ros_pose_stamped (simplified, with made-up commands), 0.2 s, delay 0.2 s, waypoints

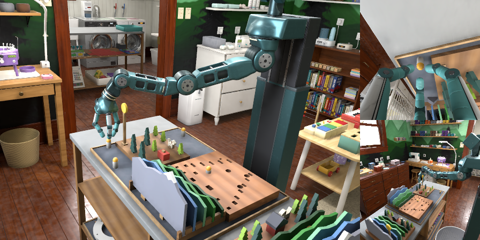R 686 -229 71, 5 20 -98, -72 69 11, 29, tips 0 -23 152, 19 11 153, -20 11 153. Base. Camera 1149 875 645, -56 -74 -39, -81 58 6
pose: {position: {x: 0.6859, y: -0.2289, z: 0.0712}, orientation: {x: -0.387, y: 0.916, z: 0.084, w: 0.063}}
gripper: {position: 0.0287}
thumb: {thumb_x: 0.0000, thumb_y: -0.0229, thumb_z: 0.1523}
index: {index_x: 0.0192, index_y: 0.0111, index_z: 0.1526}
middle: {middle_x: -0.0197, middle_y: 0.0114, middle_z: 0.1528}
base: {forward: 0.0000, left: 0.0000, turn_left: 0.000}

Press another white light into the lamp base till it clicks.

pose: {position: {x: 0.6852, y: -0.2286, z: 0.0657}, orientation: {x: -0.391, y: 0.915, z: 0.082, w: 0.061}}
gripper: {position: 0.0291}
thumb: {thumb_x: 0.0000, thumb_y: -0.0231, thumb_z: 0.1523}
index: {index_x: 0.0194, index_y: 0.0115, index_z: 0.1527}
middle: {middle_x: -0.0199, middle_y: 0.0118, middle_z: 0.1529}
base: {forward: 0.0002, left: 0.0000, turn_left: 0.000}
